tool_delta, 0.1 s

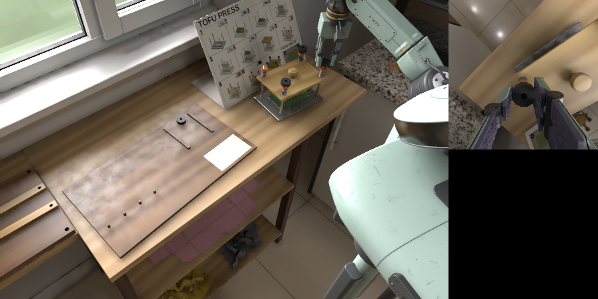R 324 696 970, 0 100 0, -100 0 3, 29. Base. Camera 864, 0 76 65, 100 -1 0

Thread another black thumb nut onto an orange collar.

R500500505501499500493 B500500500
